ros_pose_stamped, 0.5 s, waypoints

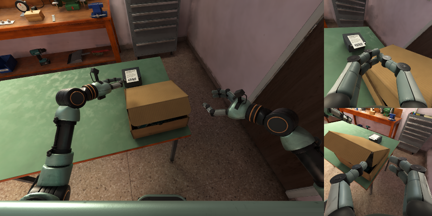R 495 -200 272, 67 63 -40, 72 -68 15, 50, tips 0 -34 145, 12 33 147, -12 33 147. L 619 198 252, 78 -46 -43, -37 -88 28, 0, tips 0 6 145, 12 -4 147, -12 -4 147. Base. Head 0 54. Camera 126 -1 733, 58 0 -81, 0 -100 0
right_pose: {position: {x: 0.4954, y: -0.1997, z: 0.2724}, orientation: {x: -0.751, y: -0.369, z: -0.523, w: 0.160}}
right_gripper: {position: 0.0497}
right_thumb: {thumb_x: 0.0000, thumb_y: -0.0340, thumb_z: 0.1450}
right_index: {index_x: 0.0115, index_y: 0.0328, index_z: 0.1466}
right_middle: {middle_x: -0.0115, middle_y: 0.0329, middle_z: 0.1467}
left_pose: {position: {x: 0.6186, y: 0.1978, z: 0.2520}, orientation: {x: 0.840, y: -0.094, z: 0.486, w: 0.222}}
left_gripper: {position: 0.0000}
left_thumb: {thumb_x: 0.0000, thumb_y: 0.0056, thumb_z: 0.1452}
left_index: {index_x: 0.0115, index_y: -0.0037, index_z: 0.1467}
left_middle: {middle_x: -0.0115, middle_y: -0.0038, middle_z: 0.1466}
base: {forward: 0.0000, left: 0.0000, turn_left: 0.000}
head: {pan: 0.001, tilt: 0.949}

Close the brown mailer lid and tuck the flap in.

right_pose: {position: {x: 0.4888, y: -0.1764, z: 0.2794}, orientation: {x: -0.712, y: -0.490, z: -0.479, w: 0.156}}
right_gripper: {position: 0.0501}
right_thumb: {thumb_x: 0.0000, thumb_y: -0.0343, thumb_z: 0.1451}
right_index: {index_x: 0.0115, index_y: 0.0330, index_z: 0.1466}
right_middle: {middle_x: -0.0115, middle_y: 0.0332, middle_z: 0.1467}
left_pose: {position: {x: 0.6659, y: 0.1738, z: 0.2516}, orientation: {x: 0.868, y: -0.093, z: 0.436, w: 0.219}}
left_thumb: {thumb_x: 0.0000, thumb_y: 0.0034, thumb_z: 0.1444}
left_index: {index_x: 0.0115, index_y: -0.0016, index_z: 0.1460}
left_middle: {middle_x: -0.0115, middle_y: -0.0019, middle_z: 0.1460}
base: {forward: 0.0001, left: -0.0004, turn_left: -0.001}
